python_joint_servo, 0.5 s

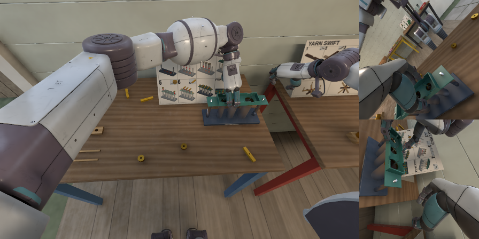R joints 40 79 -44 105 67 -37 -26, 648 -517 176, 33 -33 -88, 70 71 0, 45, tips 21 25 153, 30 90 155, 6 91 154. L joints 86 -3 -93 59 121 -89 -127, 587 -263 159, 0 -28 -96, 100 -1 0, 52, tips 22 -21 153, 34 -94 155, 9 -94 155. Torso joints 565. Base. Head -3 55. Camera 104 -4 694, 57 -3 -82, -5 -100 0
right.servo_j([0.702, 1.379, -0.775, 1.835, 1.166, -0.653, -0.451])
right.gripper.move(0.045)
right.move_thumb(0.021, 0.025, 0.153)
right.move_index(0.030, 0.090, 0.155)
right.move_middle(0.006, 0.091, 0.154)
left.servo_j([1.509, -0.054, -1.623, 1.030, 2.116, -1.548, -2.208])
left.gripper.move(0.052)
left.move_thumb(0.022, -0.021, 0.153)
left.move_index(0.034, -0.094, 0.155)
left.move_middle(0.009, -0.094, 0.155)
torso.move(0.565)
base.move(0.000, 0.000, 0.000)
head.move(-0.053, 0.961)

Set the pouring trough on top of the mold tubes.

right.move_thumb(0.022, 0.025, 0.153)
right.move_middle(0.006, 0.091, 0.155)
left.servo_j([1.502, -0.053, -1.623, 1.030, 2.109, -1.543, -2.211])
left.gripper.move(0.053)
left.move_thumb(0.022, -0.020, 0.153)
left.move_index(0.034, -0.095, 0.155)
left.move_middle(0.009, -0.095, 0.155)
head.move(-0.053, 0.960)
